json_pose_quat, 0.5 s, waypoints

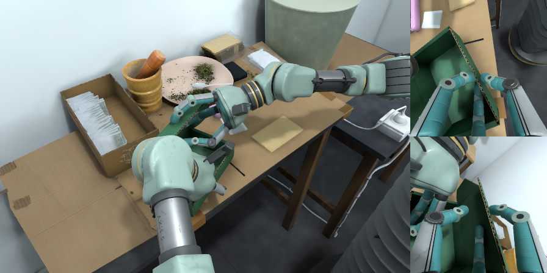R 573 284 155, 33 91 -26, 90 -22 38, 44, tips 0 -30 147, 26 14 146, -25 16 146. L 491 282 41, 14 -50 -86, -95 -30 2, 11, tips 0 13 147, 12 -7 147, -11 -7 147. Base. Camera 179 539 619, 54 -43 -72, -64 -77 -2
{"right": {"position": [0.573, 0.284, 0.155], "rotation": [0.241, -0.547, -0.576, -0.557], "gripper": 0.044, "thumb": [0.000, -0.030, 0.147], "index": [0.026, 0.014, 0.146], "middle": [-0.025, 0.016, 0.146]}, "left": {"position": [0.491, 0.282, 0.041], "rotation": [0.166, 0.778, -0.568, 0.211], "gripper": 0.011, "thumb": [0.000, 0.013, 0.147], "index": [0.012, -0.007, 0.147], "middle": [-0.011, -0.007, 0.147]}, "base": [0.000, 0.000, 0.000]}

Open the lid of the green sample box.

{"right": {"position": [0.567, 0.288, 0.141], "rotation": [0.316, -0.621, -0.497, -0.518], "gripper": 0.032, "index": [0.012, 0.005, 0.141], "middle": [-0.030, 0.023, 0.148]}, "left": {"rotation": [0.168, 0.777, -0.569, 0.210], "gripper": 0.008, "index": [0.011, -0.004, 0.145], "middle": [-0.011, -0.005, 0.146]}}
